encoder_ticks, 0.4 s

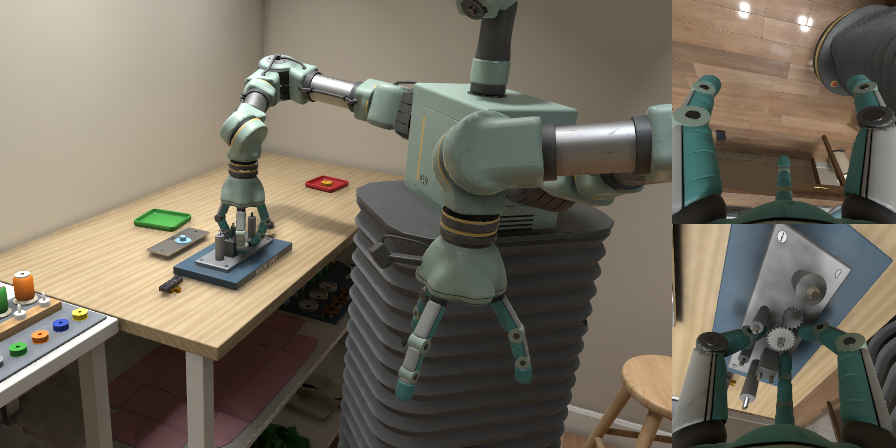R joints 101 51 -113 122 -118 88 88, 412 -242 51, 1 0 -100, -73 69 -1, 41, tips 0 -31 147, 24 14 146, -23 15 146. L joints 15 112 -13 132 -100 93 -84, 280 428 175, 0 0 -100, 0 -100 0, 142, tips 0 82 147, 71 -41 147, -71 -41 147. Torso joints 304. Base. Camera 599 954 555, -29 -89 -35, -96 29 6
3197,2629,764,3442,700,3054,3050,41,0,-31,147,24,14,146,-23,15,146,2218,3323,1895,3544,911,3107,1096,142,0,82,147,71,-41,147,-71,-41,147,304,0,0,2048

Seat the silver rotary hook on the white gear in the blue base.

3254,2637,789,3451,753,3104,3017,51,0,-34,147,29,17,147,-29,17,146,2219,3323,1894,3545,911,3107,1096,142,0,82,147,71,-41,147,-71,-41,147,304,0,0,2048
